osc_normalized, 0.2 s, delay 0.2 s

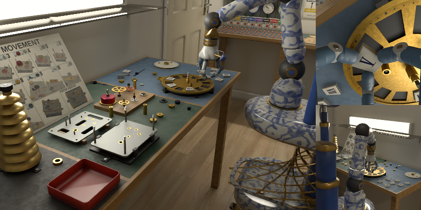R 392 183 834, 1 0 -100, 86 51 1, 29, tips 0 -23 132, 19 10 133, -20 11 133. Base. Camera -20 1407 1269, 43 -80 -41, -87 -48 2

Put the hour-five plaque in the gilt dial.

[-0.002, 0.002, 0.003, 0.000, 0.000, 0.000, 0.80, 0.000, 0.000, 0.000, 0.000, 0.000, 0.000, 0.000, 0.000, 0.000, 0.000, 0.000, 0.000]
